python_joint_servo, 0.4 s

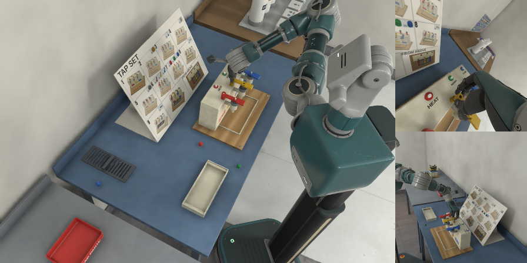R joints 66 128 -100 131 49 -82 125, 116 -554 1010, -7 0 -100, -36 -93 2, 8, tips 15 34 124, 24 56 125, 6 57 126, -11 43 56, -22 42 51. Torso joints 798. Base. Camera 562 429 2042, -19 -57 -80, -97 22 7
arm.servo_j([1.154, 2.234, -1.744, 2.283, 0.849, -1.429, 2.190])
arm.gripper.move(0.008)
arm.move_thumb(0.015, 0.034, 0.124)
arm.move_index(0.024, 0.056, 0.125)
arm.move_middle(0.006, 0.057, 0.126)
arm.move_ring(-0.011, 0.043, 0.056)
arm.move_little(-0.022, 0.042, 0.051)
torso.move(0.798)
base.move(0.000, 0.000, 0.000)

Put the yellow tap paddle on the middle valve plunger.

arm.servo_j([1.153, 2.234, -1.749, 2.288, 0.845, -1.429, 2.196])
arm.gripper.move(0.000)
arm.move_thumb(0.015, 0.047, 0.120)
arm.move_index(0.022, 0.051, 0.123)
arm.move_middle(0.006, 0.050, 0.122)
